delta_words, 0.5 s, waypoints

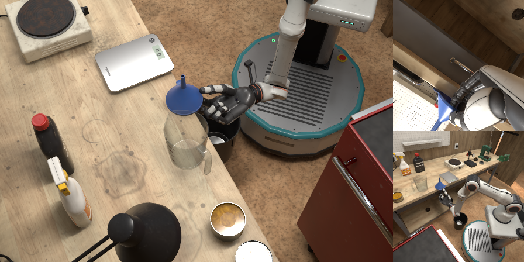R 7 1249 857, -61 -74 -28, -67 67 -33, 4, tips 21 52 177, 34 76 178, 9 78 178, -14 57 94, -30 56 85. Camera 2148, -1 86 50, 100 1 0

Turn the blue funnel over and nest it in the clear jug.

R right 1 up 9 away 1 close 4t502520494i498492497m499494495r500500492l501501493
